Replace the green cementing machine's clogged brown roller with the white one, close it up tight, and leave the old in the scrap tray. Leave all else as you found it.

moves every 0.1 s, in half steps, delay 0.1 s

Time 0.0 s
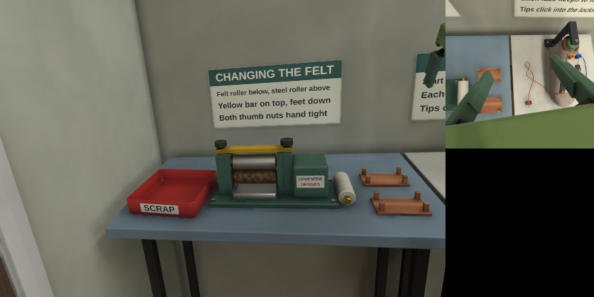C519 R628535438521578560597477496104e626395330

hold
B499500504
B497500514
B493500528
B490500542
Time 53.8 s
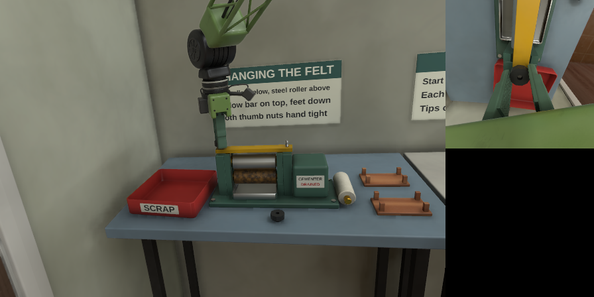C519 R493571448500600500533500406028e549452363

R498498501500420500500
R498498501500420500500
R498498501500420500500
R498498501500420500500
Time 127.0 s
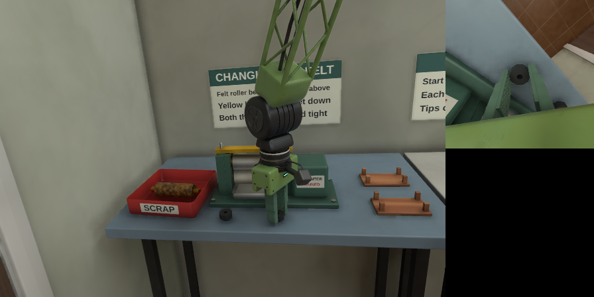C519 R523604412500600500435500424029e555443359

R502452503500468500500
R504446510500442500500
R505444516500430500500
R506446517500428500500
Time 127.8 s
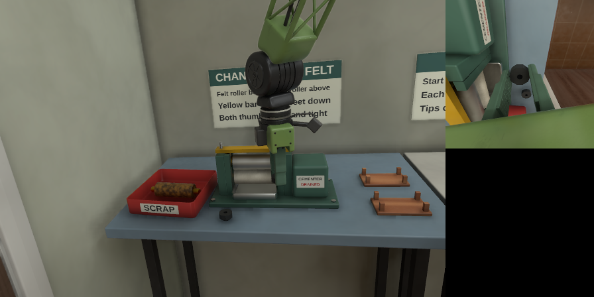C519 R525582419500600500522500402029e564432352

R512454530500426500500
R511458533500426500500
R513460532500426500500
R514460534500426500500
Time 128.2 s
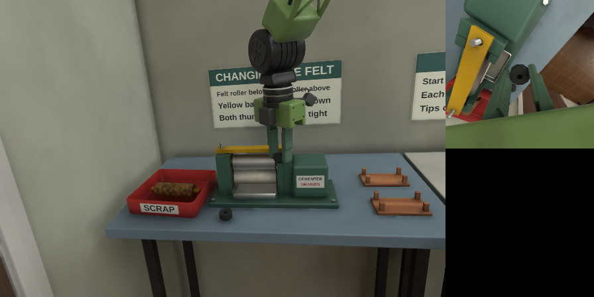C519 R528572426500600500571500429029e568430352

R514460534500426500500
R512462535500426500500
R513464539500426500500
R515470540500428500500
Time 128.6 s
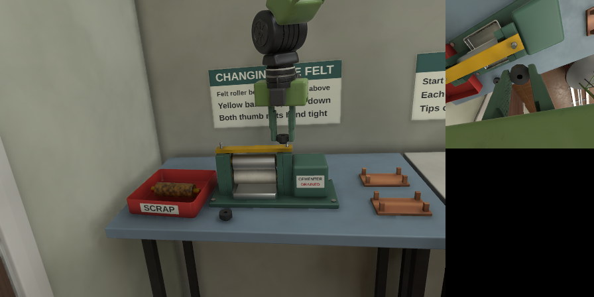C519 R531564434500600499598500478029e571429352

R516484537501438502500
R513502532501452502500
R508520521500470500500
R504528510500486500500
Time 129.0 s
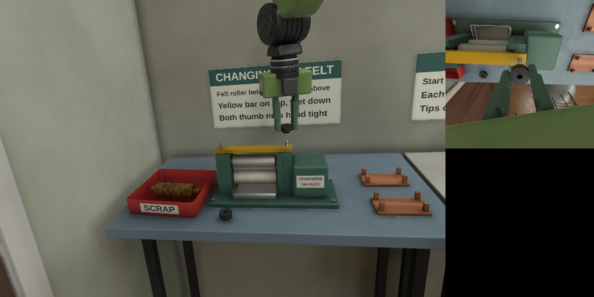C519 R534563440500600499599500515029e573432356

R499518503502494499500
R500506500
R500500500
hold
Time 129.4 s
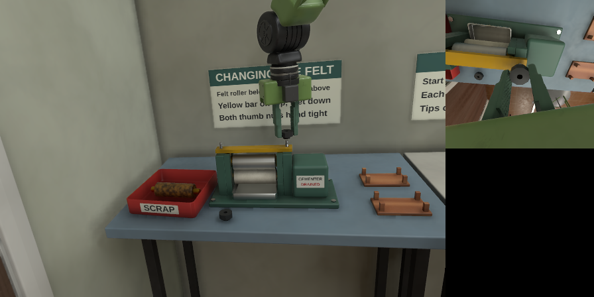C519 R534566441500600500598500518029e573433357

R500500500
R500504500
R500508500
R500512500
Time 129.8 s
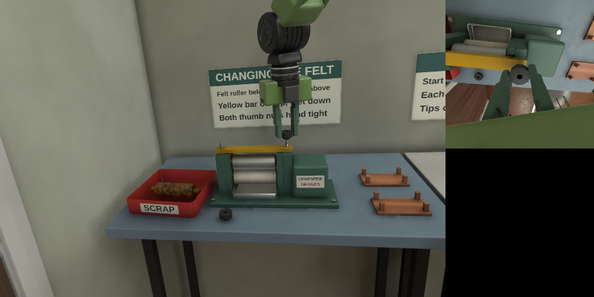C519 R534567441500600500598500518029e573433357

R500512500
R500512500
R500512500
R500512500
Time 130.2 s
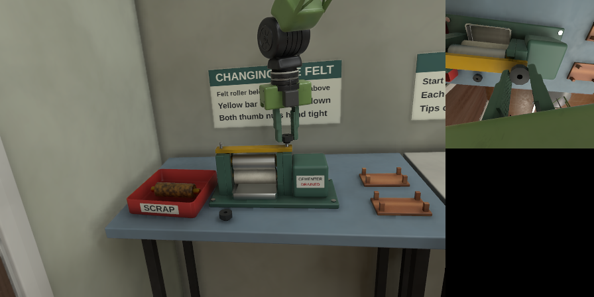C519 R534569441500600500598500518029e572434358

R500510500
hold
hold
hold
R502502499498534501500
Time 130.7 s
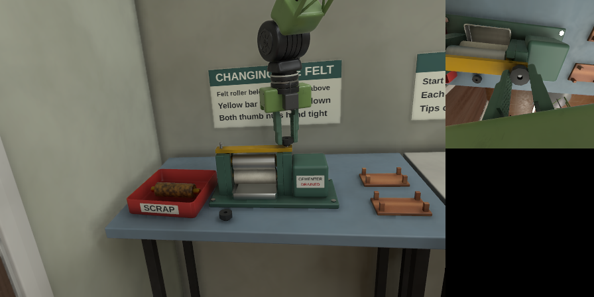C519 R534570441500600500598500518028e572435359

R502502499498568501500
R502502499500580500500
R500500500500582500500
R500500500500582500500
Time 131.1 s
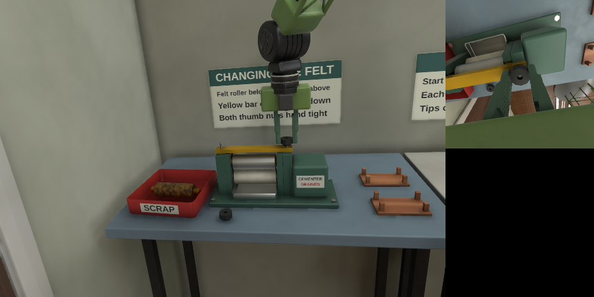C519 R534570441500600500596500471028e572435359

R500500500500580500500
R500500500500580500500
R500500500500580500500
R500500500500580500500
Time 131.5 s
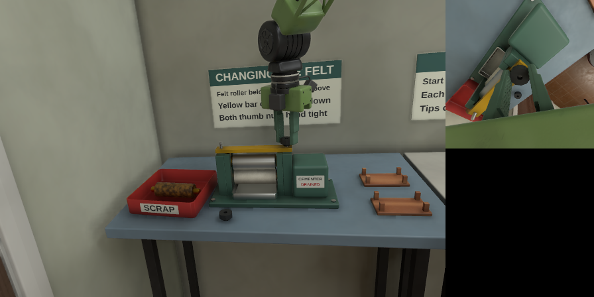C519 R534570441500600500561500421028e572435359

R500500500500580500500
R498500501500580500500
R498500501500580500500
R498500501500580500500
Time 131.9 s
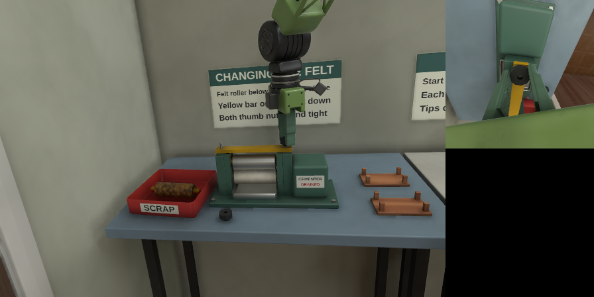C519 R534571441500600500505500400028e572435359

R498500501500580500500
R498500501500580500500
R499500503500582500500
R499500503500582500500
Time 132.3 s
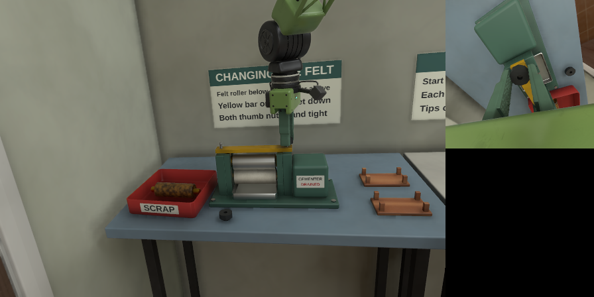C519 R534571441500600500447500415028e572435359

R499500503500580500500
R499500503500580500500
R499500503500580500500
R499500503500580500500
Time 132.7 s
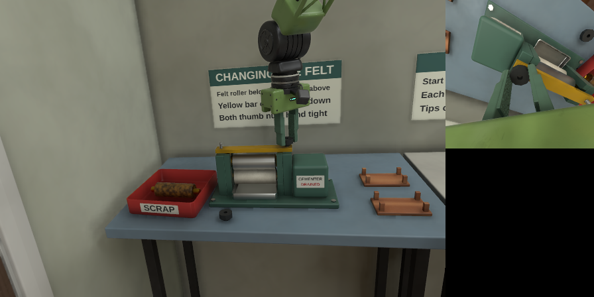C519 R534571440500600500408500461028e572435359

R499500503500580500500
R499500503500580500500
R499500503500580500500
R500500504500580500500
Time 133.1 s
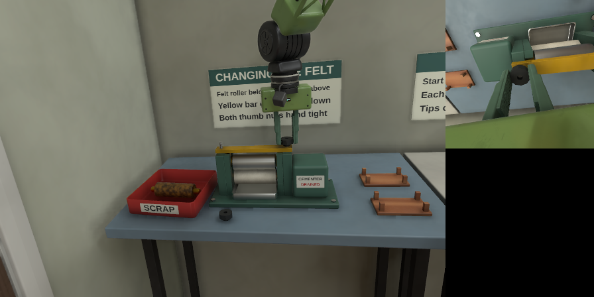C519 R534571440500600500402500521028e572435359

R500500504500580500500
R500500504500580500500
R502500503502580499500
R502500503502580499500
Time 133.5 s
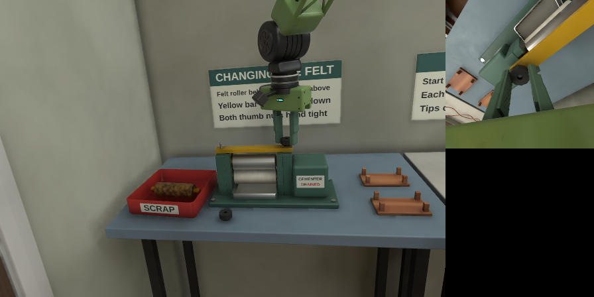C519 R534571440500600499432500573028e572435359

R502500503500580500500
R502500503500580500500
R502500503502580499500
R502500503502580499500
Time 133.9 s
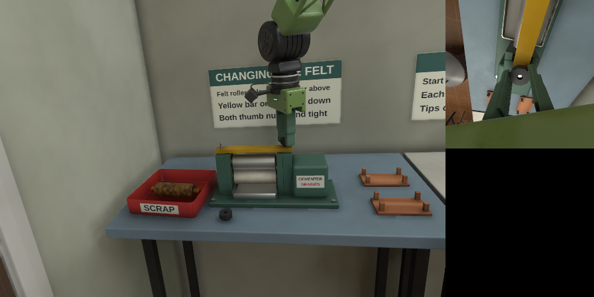C519 R534571441499600500486500599028e572435359

R502500503500582500500
R504500502499582498500
R503500501499580498500
R503500501500580500500
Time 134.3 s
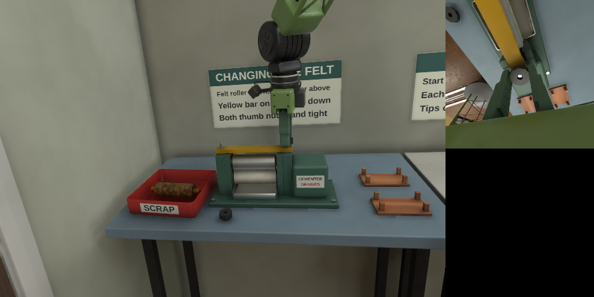C519 R534571441500600500546500589028e572435359

R503500501499570498513
R503500501499540498500
hold
hold
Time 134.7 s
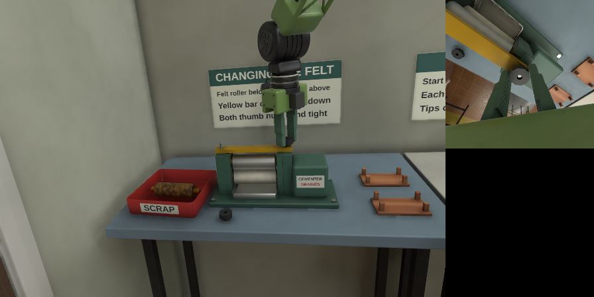C519 R534571441500600500577500564042e572435359

hold
hold
R500500500500466500500
R500500500500432500500
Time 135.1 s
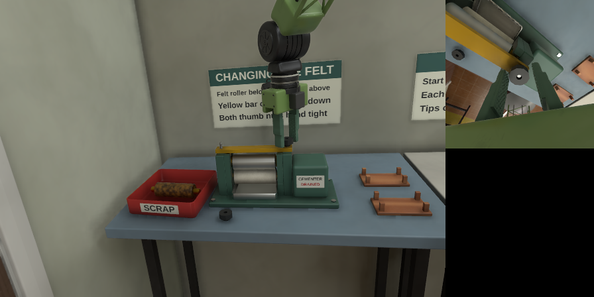C519 R534571441500600500570500571042e572435359

R500500500500422500500
R500500500500420500500
R500500500500420500500
R500500500500420500500
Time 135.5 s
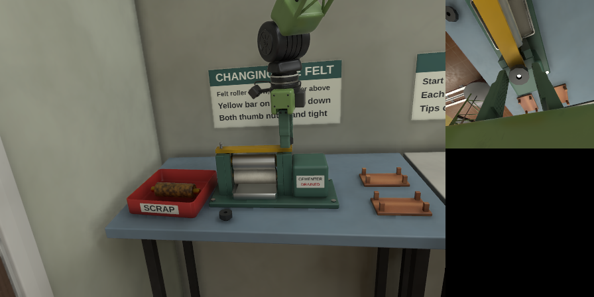C519 R534571441500600500517500599042e572435359

R500500500500420500500
R500500500500420500500
R500500500498422501500
R500500500498422501500
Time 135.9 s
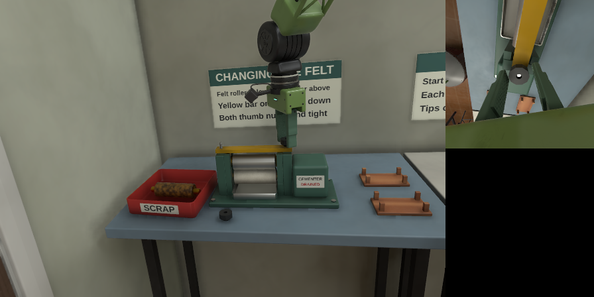C519 R534571441500600500458500591042e572435359

R500502500500420500500
R500500500500420500500
R500500500500420500500
R500500500500420500500
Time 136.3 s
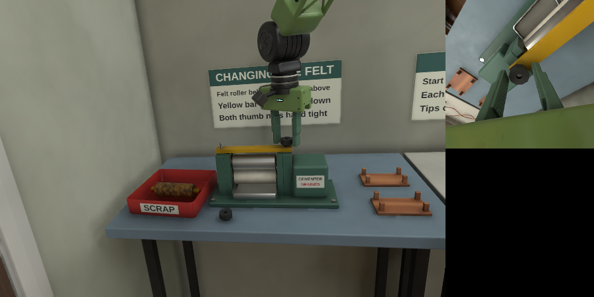C519 R534571441500600500414500550042e572435359

R500500500500420500500
R500500500500422500500
R500500500500422500500
R500500500500420500500
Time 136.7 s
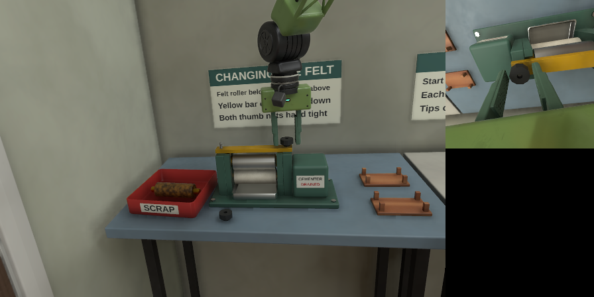C519 R534571441500600500400500493042e572435359

R500500500500420500500
R500500500500420500500
R500500500500420500500
R500500500500422500500
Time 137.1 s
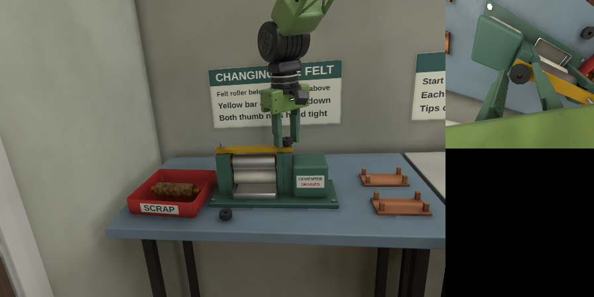C519 R534571441500600500423500437042e572435359

R500500500500422500500
R500500500500420500500
R500500500500420500500
R500500500500420500500
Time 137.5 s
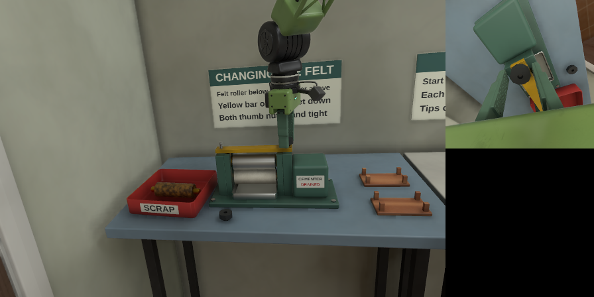C519 R534571441500600500472500404042e572435359

R500500500500420500500
R500500500500420500500
R500500500500422500500
R500500500500422500500
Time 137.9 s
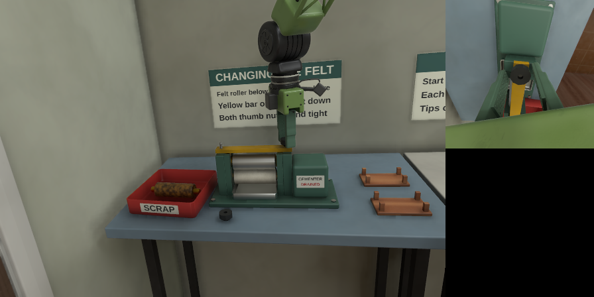C519 R534571441500600500532500405042e572435359

R500500500500420500500
R500500500500420500500
R500500500500420500500
R500500500500420500500
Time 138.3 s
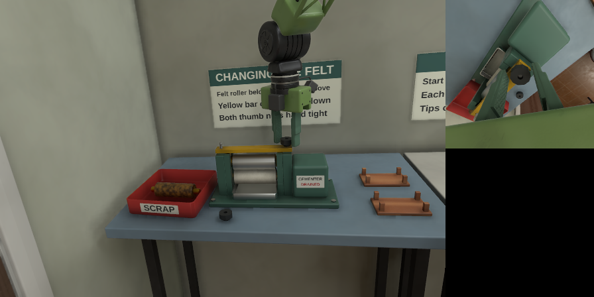C519 R534571441500600500580500440042e572435359

R500500500500420500500
R500500500500422500500
R500500500500422500500
R500500500500428500470
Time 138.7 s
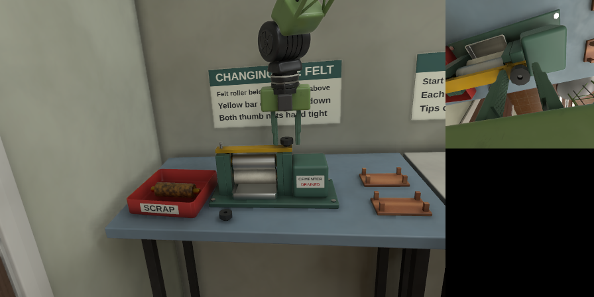C519 R534571441500600500600500496042e572435359

R500500500500454500500
R500500500500480500500
hold
hold
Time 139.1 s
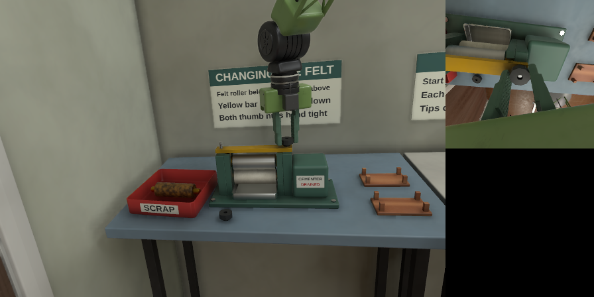C519 R534571441500600500598500518030e572435359

hold
hold
R500500500500534500500
R500500500500568500500
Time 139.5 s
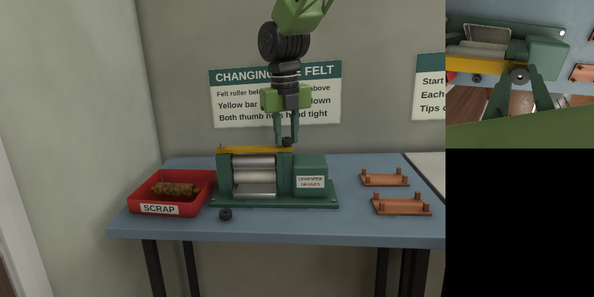C519 R534571441500600500600500508030e572435359

R500500500500580500500
R500500500500580500500
R500500500500580500500
R500500500500580500500
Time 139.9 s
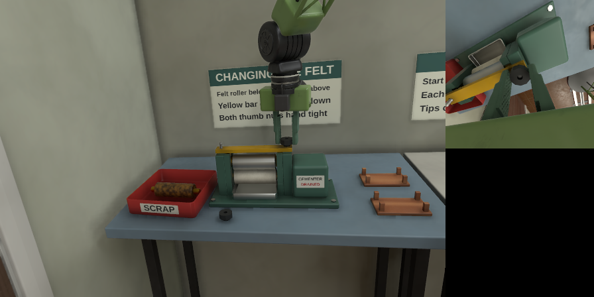C519 R534571441500600500586500450030e572435359

R500500500500580500500
R500500500500580500500
R500500500500582500500
R498500501500582500500
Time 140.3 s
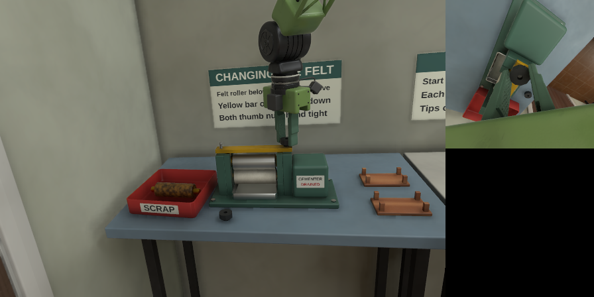C519 R534571441500600500542500409030e572435359

R498500501500580500500
R498500501500580500500
R498500501500580500500
R498500501500580500500
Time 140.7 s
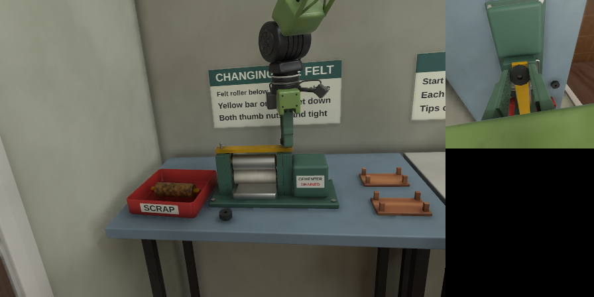C519 R534571441500600500482500402030e572435359

R499500503500580500500
R499500503500580500500
R499500503500580500500
R499500503500580500500
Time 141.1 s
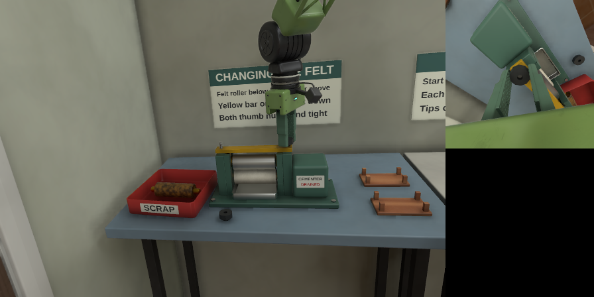C519 R534571441500600500429500430030e572435359

R499500503500580500500
R499500503500582500500
R499500503500582500500
R499500503500580500500
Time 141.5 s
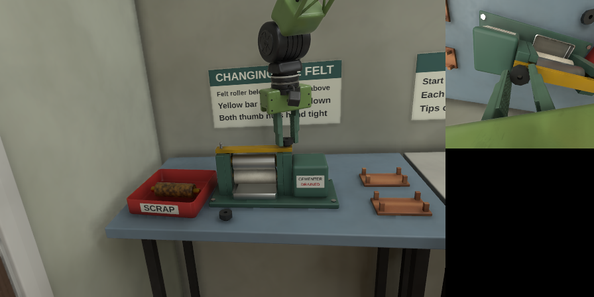C519 R534571440500600500401500484030e572435359

R500500504500580500500
R500500504500580500500
R500500504500580500500
R500500504502580499500
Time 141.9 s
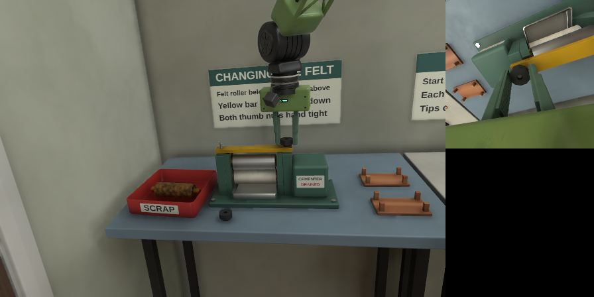C519 R534571440500600499410500543030e572435359

R502500503502580499500
R502500503502580499500
R502500503500580500500
R502500503500580500500
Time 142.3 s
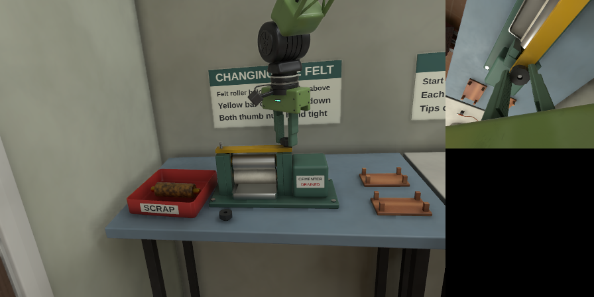C519 R534571441500600499450500587030e572435359

R502500503502582499500
R502500503502582499500
R502500503500580500500
R504500502500580500500
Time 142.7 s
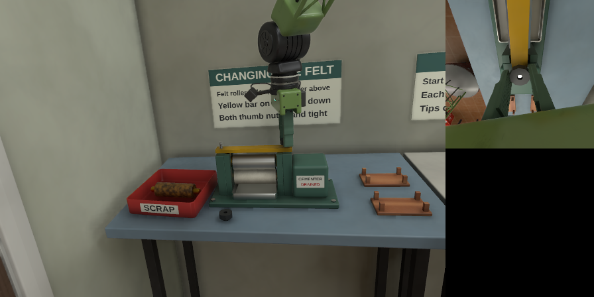C519 R534571441499600500510500600030e572435359

R503500501499580498500
R503500501499580498500
R503500501499580498500
R503500501500570500512
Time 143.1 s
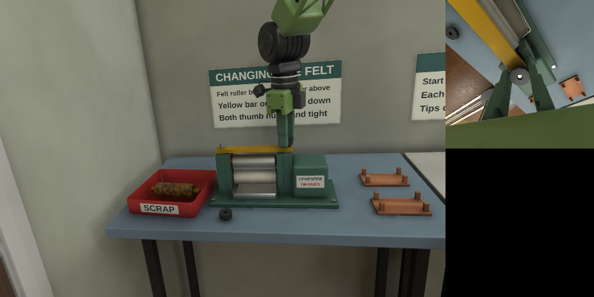C519 R534571441500600500565500576030e572435359

R503500501500540500500
hold
hold
hold
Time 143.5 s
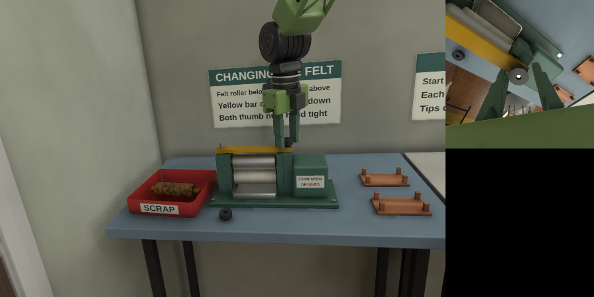C519 R534571441500600500577500564042e572435359

hold
R500500500500466500500
R500500500500434500500
R500500500500422500500
R500500500500420500500
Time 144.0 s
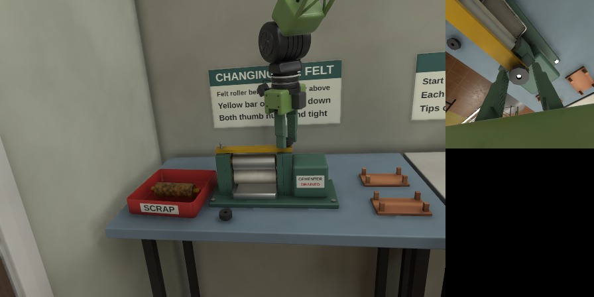C519 R534571441500600500553500585042e572435359

R500500500500420500500
R500500500500420500500
R500500500500420500500
R500500500500420500500
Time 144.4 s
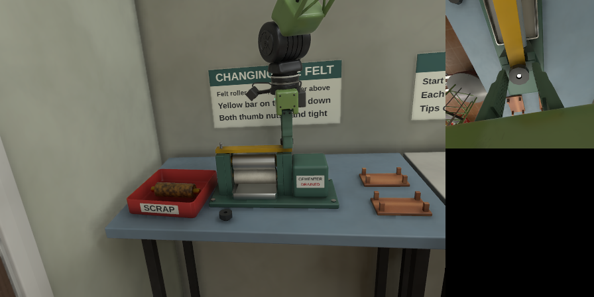C519 R534571441500600500495500600042e572435359

R500500500500422500500
R500500500500422500500
R500500500500420500500
R500500500500420500500
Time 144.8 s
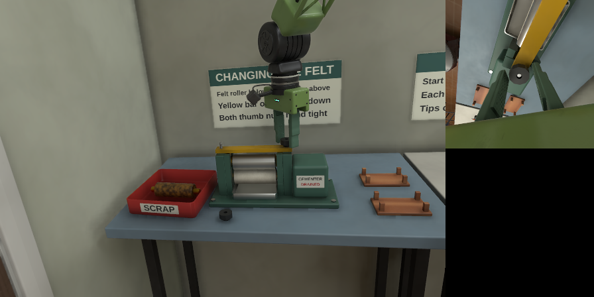C519 R534571441500600500439500580042e572435359

R500500500500420500500
R500500500500420500500
R500500500500420500500
R500500500500422500500
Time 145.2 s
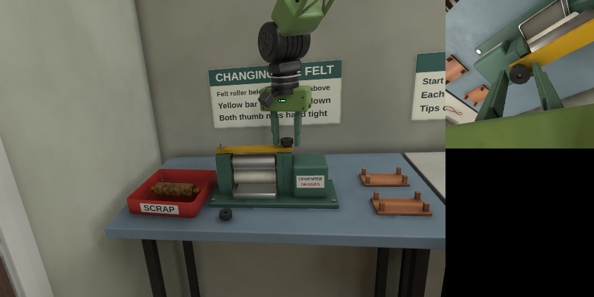C519 R534571441500600500405500530042e572435359

R500500500500422500500
R500500500500420500500
R500500500500420500500
R500500500500420500500
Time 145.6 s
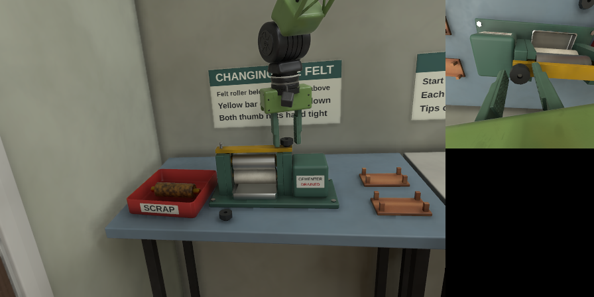C519 R534571441500600500404500471042e572435359

R500500500500420500500
R500500500500420500500
R500500500500422500500
R500500500500422500500
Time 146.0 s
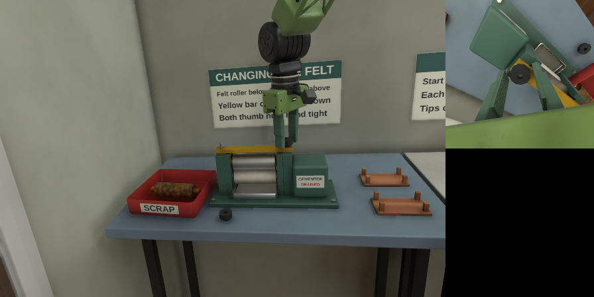C519 R534571441500600500438500421042e572435359

R500500500500420500500
R500500500500420500500
R500500500500420500500
R500500500500420500500
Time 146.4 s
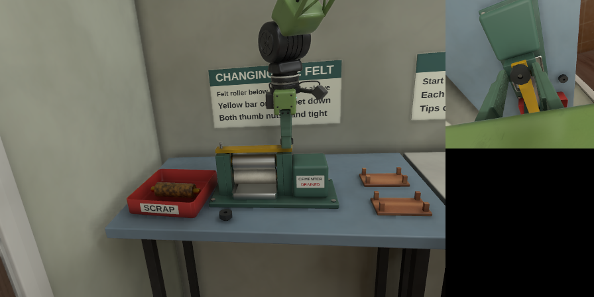C519 R534571441500600500494500400042e572435359

R500500500500420500500
R500500500500422500500
R500500500500422500500
R500500500500420500500
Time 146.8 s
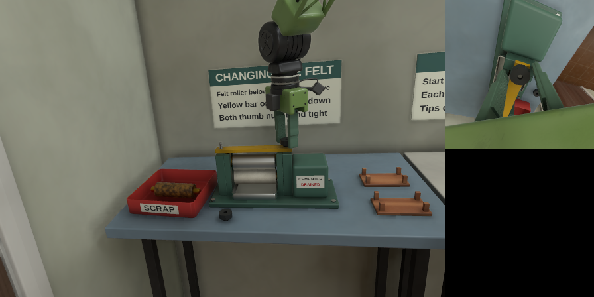C519 R534571441500600500551500414042e572435359

R500500500500420500500
R500500500500420500500
R500500500500420500500
R500500500500422500500
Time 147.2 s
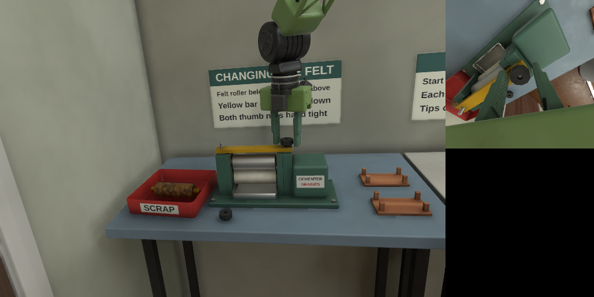C519 R534571441500600500591500459042e572435359

R500500500500422500500
R500500500500428500470
R500500500500454500500
R500500500500480500500
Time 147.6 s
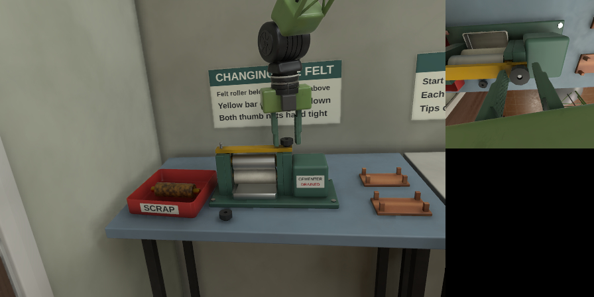C519 R534571441500600500599500513038e572435359

hold
hold
hold
hold
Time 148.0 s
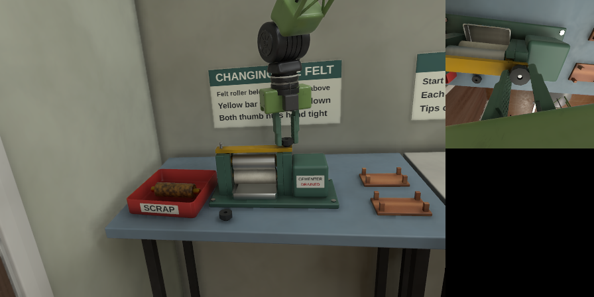C519 R534571441500600500598500517030e572435359

R500500500500536500500
R500500500500570500500
R500500500500582500500
R500500500500582500500
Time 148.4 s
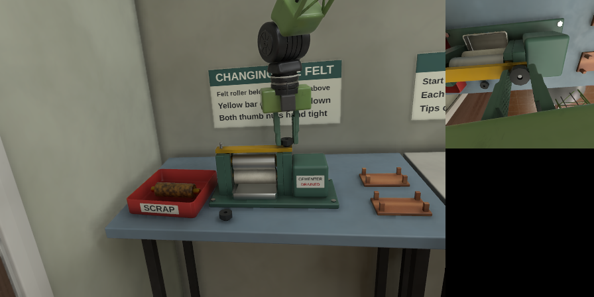C519 R534571441500600500599500484030e572435359

R500500500500582500500
R500500500500582500500
R500500500500582500500
R500500500500582500500
